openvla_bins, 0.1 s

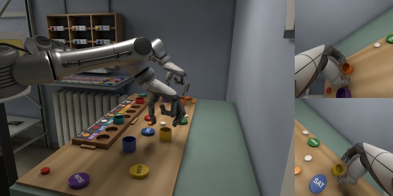R 56 74 713, -1 96 28, 99 5 -13, 52, tips 13 17 134, 25 85 136, 6 84 135, -11 44 71. L 140 -32 1061, -1 96 28, -99 -6 16, 52, tips 13 -17 134, 26 -84 135, 7 -85 135, -11 -43 71. Base. Camera 1208, 0 -96 -28

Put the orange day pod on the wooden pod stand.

129 130 128 128 129 128 128 128 128 128 128 128 128 128 128 128 128 128 128 134 130 129 128 128 128 127 128 128 128 128 128 128 128 128 128 128 128 128 128 128 128
